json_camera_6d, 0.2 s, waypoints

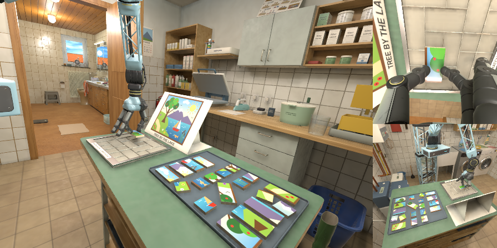R -277 25 925, -8 96 25, -72 12 -69, 23, tips 0 -23 176, 30 102 174, 0 23 179, -30 102 174. Base. Camera 363, 8 -96 -26
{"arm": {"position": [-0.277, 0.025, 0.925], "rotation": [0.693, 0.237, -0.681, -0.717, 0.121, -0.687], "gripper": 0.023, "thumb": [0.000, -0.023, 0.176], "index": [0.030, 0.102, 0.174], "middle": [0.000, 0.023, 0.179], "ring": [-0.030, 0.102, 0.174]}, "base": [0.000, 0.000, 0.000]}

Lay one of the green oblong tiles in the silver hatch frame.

{"arm": {"position": [-0.288, 0.013, 1.001], "rotation": [0.689, 0.242, -0.683, -0.720, 0.124, -0.683], "gripper": 0.008, "thumb": [0.000, -0.014, 0.173], "index": [0.030, 0.109, 0.169], "middle": [0.000, 0.008, 0.174], "ring": [-0.030, 0.109, 0.169]}, "base": [0.000, 0.000, -0.001]}
